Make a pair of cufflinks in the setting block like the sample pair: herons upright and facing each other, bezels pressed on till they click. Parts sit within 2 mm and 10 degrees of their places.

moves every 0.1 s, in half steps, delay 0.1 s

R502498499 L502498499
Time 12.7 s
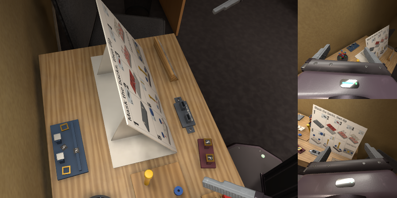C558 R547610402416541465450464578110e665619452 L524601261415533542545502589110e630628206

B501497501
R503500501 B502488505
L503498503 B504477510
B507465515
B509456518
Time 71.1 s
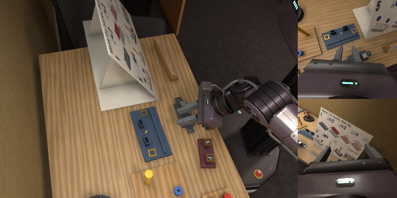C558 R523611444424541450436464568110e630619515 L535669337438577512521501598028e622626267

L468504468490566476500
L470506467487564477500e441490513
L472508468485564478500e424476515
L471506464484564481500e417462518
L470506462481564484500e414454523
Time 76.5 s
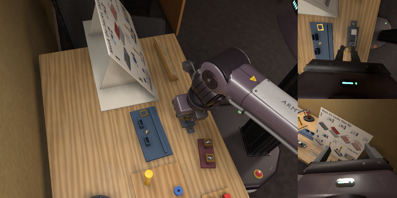C558 R523611445424541450436464568110e630619515 L543671343494598520596500527021e592591272

L511516506
L504508500
hold
L502500499
hold
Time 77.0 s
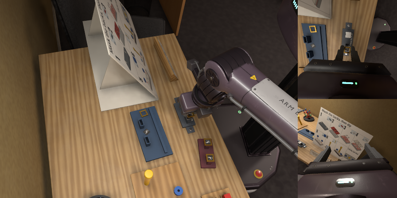C558 R523611444424541450436464568110e630619515 L546674346494598520596500528021e591593272

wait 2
L501504497
L502510499
L502512499
L502510499
L502510499
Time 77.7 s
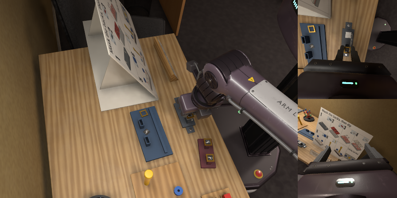C558 R523611444424541450436464568110e630619515 L546676346494598520596500528021e591594272

L502510499
hold
hold
hold
L502500499500502500506
hold
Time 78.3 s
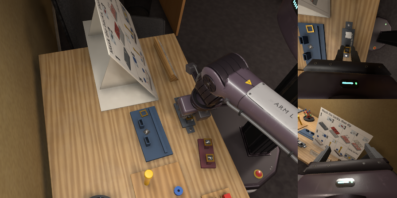C558 R523611444424541450436464568110e630619515 L546678346494598520596500528021e591594272

hold
hold
hold
hold
hold
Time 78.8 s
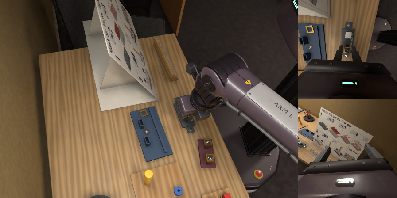C558 R523611444424541450436464568110e630619515 L546678346494598520596500527027e591595272

hold
L504490499
L502482499
L495472498
L488466496503496501481
L484474498508478503500
